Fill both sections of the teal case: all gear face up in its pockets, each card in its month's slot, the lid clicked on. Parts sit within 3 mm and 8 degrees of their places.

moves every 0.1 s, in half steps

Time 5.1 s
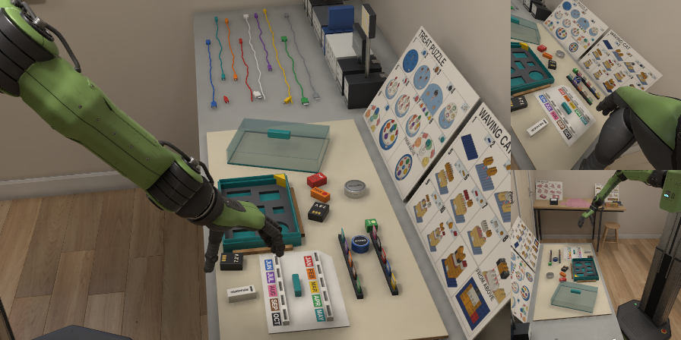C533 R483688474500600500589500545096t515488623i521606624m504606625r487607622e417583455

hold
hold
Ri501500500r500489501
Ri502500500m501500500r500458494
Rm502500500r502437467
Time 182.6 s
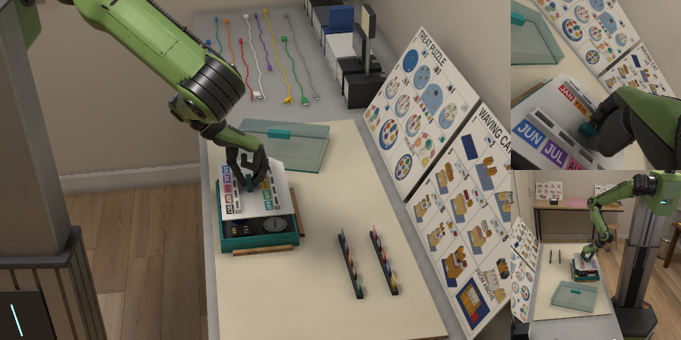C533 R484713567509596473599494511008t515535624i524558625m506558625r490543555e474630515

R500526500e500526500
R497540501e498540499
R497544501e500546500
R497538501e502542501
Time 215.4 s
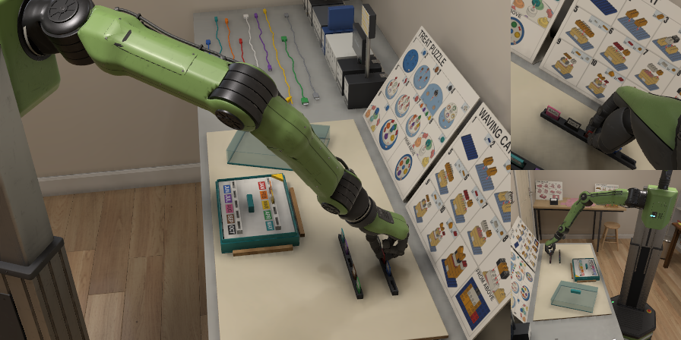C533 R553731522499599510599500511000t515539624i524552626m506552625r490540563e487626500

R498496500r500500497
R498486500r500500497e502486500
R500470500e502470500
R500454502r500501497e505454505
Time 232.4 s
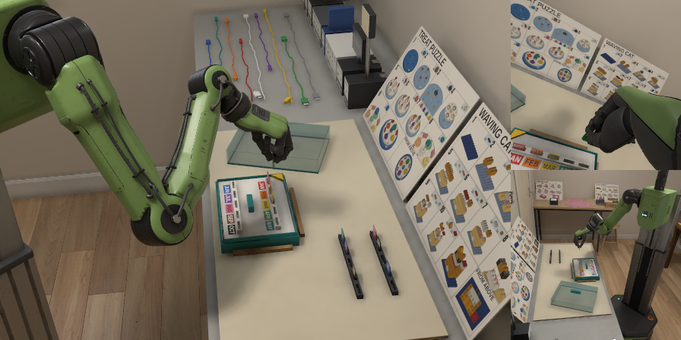C533 R498693558506599511600494492000t515539624i524551626m507554625r490543556e447685497

R500532498502492498500
R498524498
R498514500500498500500
R500506502500498500500
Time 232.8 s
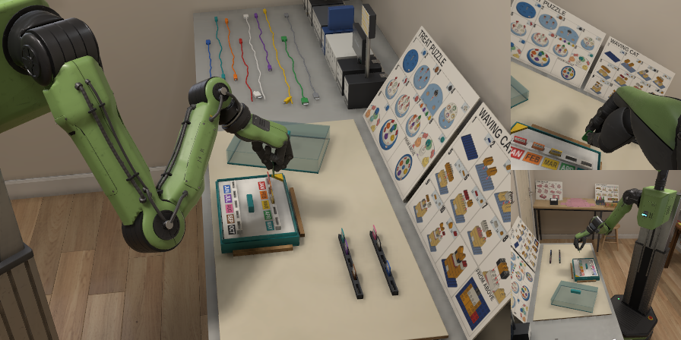C533 R498697558507599511600494495000t515539624i524551626m507554625r490543556e444685493

hold
hold
hold
R498504500
R500514500e500514498
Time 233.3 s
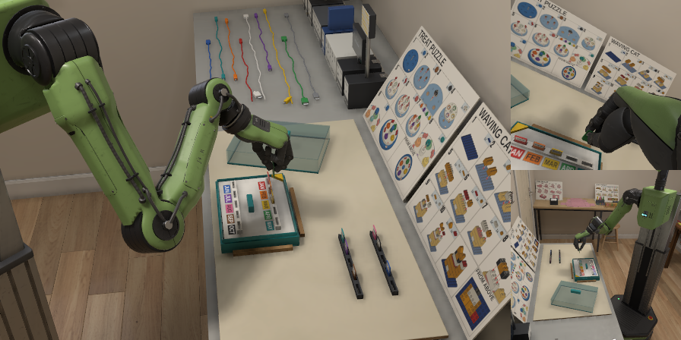C533 R498697558507599512600494496000t515539624i524551626m507554625r490543556e443685492

R500530500e500530498
R500544500e500542498
R500554500e495544495
R498550500e497544496
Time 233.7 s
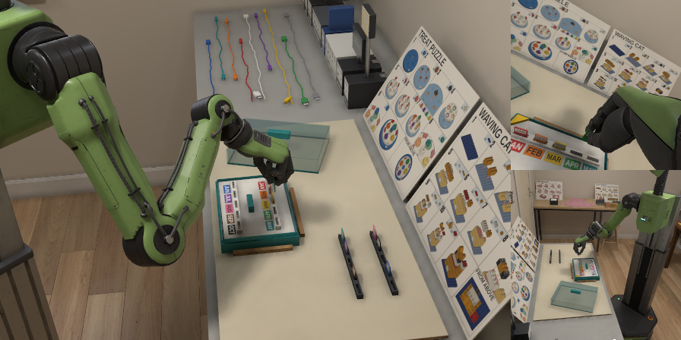C533 R498708558506599512600494496000t515539624i524551626m507554625r490543556e443693492

R498544502e500544500
R498542502e500544502
R500544502e500544500
R500542500e500542500
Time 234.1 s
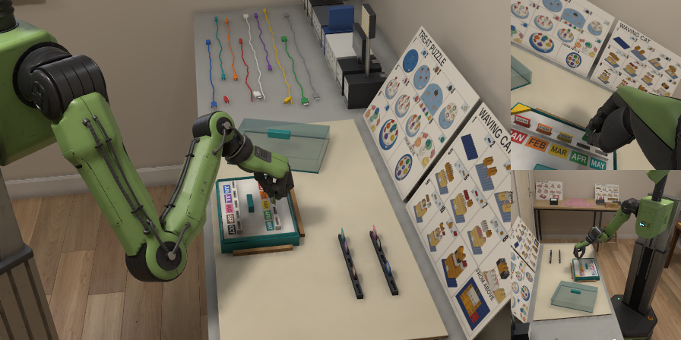C533 R498717558506599512600494496000t515539624i524551626m507554625r490543556e443702492

R500544500e500542500
R500538500e502544502
R500526500e505538505
hold
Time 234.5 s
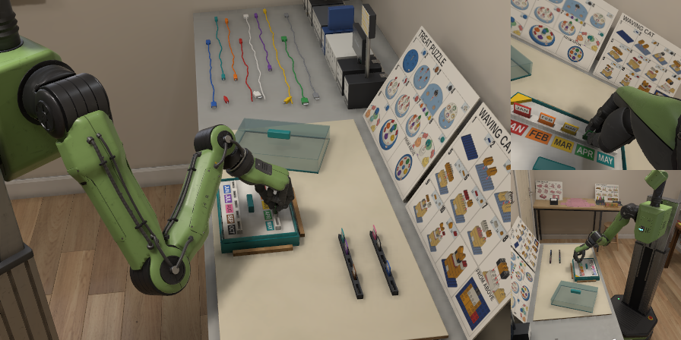C533 R498724558507599511600494496000t515539624i524551626m507554625r490543556e443711492

hold
hold
hold
hold
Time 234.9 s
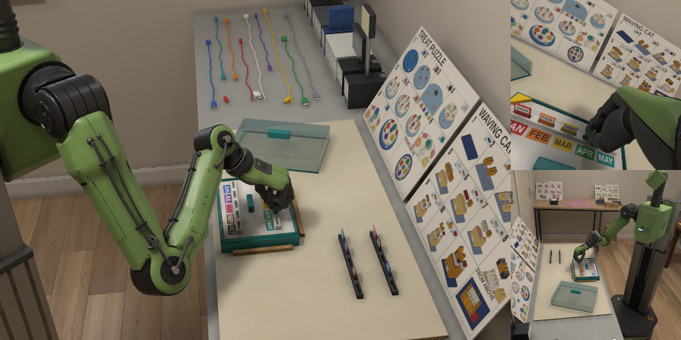C533 R498723558507599511600494496000t515539624i524551626m507554625r490543556e444711492

Rt502505498i499497499
Rt500501500i500499500m500499500
Rt500499500i500501500m500501500
Rt500498500i500502500m500503500
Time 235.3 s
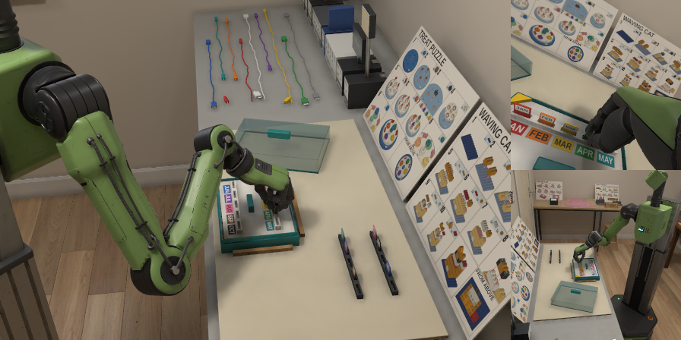C533 R498723558507599511600494496000t515537624i524550626m507555625r490543556e444711492

Rt500497500i501507502m500504500
Rt500496500i500508500m500506500r500499501
Rt500494500i500511500m500505500r500498505
Rt500497500i500511500r500499505
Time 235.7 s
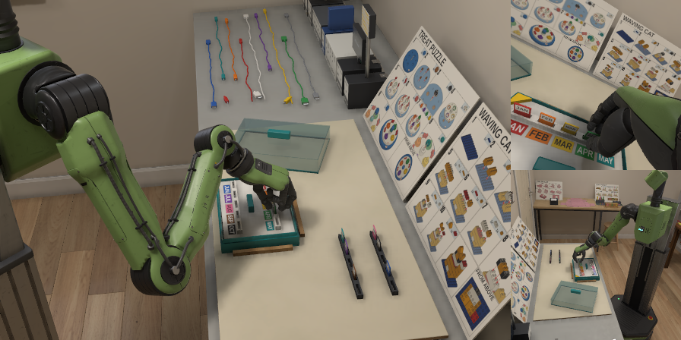C533 R498723558507599511600494496013t515532624i524560626m507561625r490542559e444711492

Ri500505499r500499506
Rr500499505
Ri499498499r500499504
hold
hold
